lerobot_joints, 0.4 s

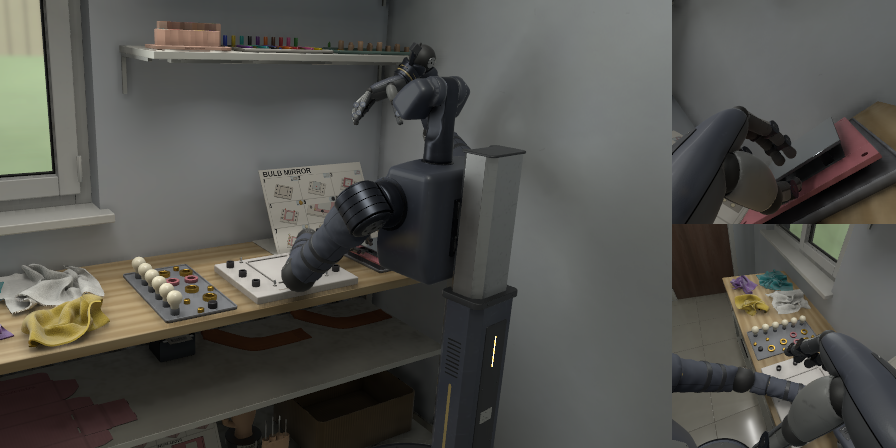R joints 104 28 -33 113 -68 97 -109, 288 -28 1269, -32 38 -87, 76 65 0, 96, tips 15 -12 123, 21 106 124, 4 106 125, -13 107 122, -28 104 102. L joints 43 1 -53 64 117 -51 -84, 491 -212 819, -8 -75 -65, 7 65 -76, 20, tips 15 -29 124, 24 -64 125, 6 -64 126, -10 -40 66, -22 -39 60. Torso joints 608. Base. Camera -973 1262 1503, 71 -65 -28, -66 -75 5
{"right_j1.pos": 103.8, "right_j2.pos": 27.6, "right_j3.pos": -33.0, "right_j4.pos": 112.7, "right_j5.pos": -67.7, "right_j6.pos": 97.3, "right_j7.pos": -109.4, "right_grip.pos": 100, "right_thumb_x.pos": 15.0, "right_thumb_y.pos": -12.1, "right_thumb_z.pos": 123.1, "right_index_x.pos": 21.1, "right_index_y.pos": 105.7, "right_index_z.pos": 124.2, "right_middle_x.pos": 4.0, "right_middle_y.pos": 106.3, "right_middle_z.pos": 125.3, "right_ring_x.pos": -12.5, "right_ring_y.pos": 106.7, "right_ring_z.pos": 121.6, "right_little_x.pos": -28.2, "right_little_y.pos": 104.4, "right_little_z.pos": 102.2, "left_j1.pos": 42.8, "left_j2.pos": 1.0, "left_j3.pos": -53.5, "left_j4.pos": 64.1, "left_j5.pos": 117.0, "left_j6.pos": -50.5, "left_j7.pos": -84.3, "left_grip.pos": 21, "left_thumb_x.pos": 14.9, "left_thumb_y.pos": -29.3, "left_thumb_z.pos": 124.2, "left_index_x.pos": 23.7, "left_index_y.pos": -64.0, "left_index_z.pos": 125.5, "left_middle_x.pos": 6.0, "left_middle_y.pos": -64.1, "left_middle_z.pos": 125.5, "left_ring_x.pos": -9.8, "left_ring_y.pos": -39.8, "left_ring_z.pos": 66.2, "left_little_x.pos": -21.5, "left_little_y.pos": -39.2, "left_little_z.pos": 59.5, "t1.pos": 608.1, "forward.pos": 0.0, "left.pos": 0.0, "turn_left.pos": 0.0}

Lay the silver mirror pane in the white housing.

{"right_j1.pos": 103.7, "right_j2.pos": 27.6, "right_j3.pos": -32.9, "right_j4.pos": 112.8, "right_j5.pos": -67.7, "right_j6.pos": 97.3, "right_j7.pos": -109.4, "right_grip.pos": 100, "right_thumb_x.pos": 14.9, "right_thumb_y.pos": -12.0, "right_thumb_z.pos": 123.1, "right_index_x.pos": 21.1, "right_index_y.pos": 105.6, "right_index_z.pos": 124.3, "right_middle_x.pos": 3.9, "right_middle_y.pos": 106.3, "right_middle_z.pos": 125.3, "right_ring_x.pos": -12.6, "right_ring_y.pos": 106.7, "right_ring_z.pos": 121.6, "right_little_x.pos": -28.2, "right_little_y.pos": 104.3, "right_little_z.pos": 102.2, "left_j1.pos": 42.8, "left_j2.pos": 0.4, "left_j3.pos": -53.5, "left_j4.pos": 63.3, "left_j5.pos": 116.7, "left_j6.pos": -50.3, "left_j7.pos": -84.7, "left_grip.pos": 21, "left_thumb_x.pos": 15.2, "left_thumb_y.pos": -29.3, "left_thumb_z.pos": 124.4, "left_index_x.pos": 23.5, "left_index_y.pos": -64.0, "left_index_z.pos": 125.7, "left_middle_x.pos": 6.0, "left_middle_y.pos": -64.2, "left_middle_z.pos": 125.6, "left_ring_x.pos": -9.8, "left_ring_y.pos": -39.8, "left_ring_z.pos": 66.6, "left_little_x.pos": -21.3, "left_little_y.pos": -39.2, "left_little_z.pos": 59.8, "t1.pos": 608.0, "forward.pos": 0.0, "left.pos": 0.0, "turn_left.pos": 0.0}
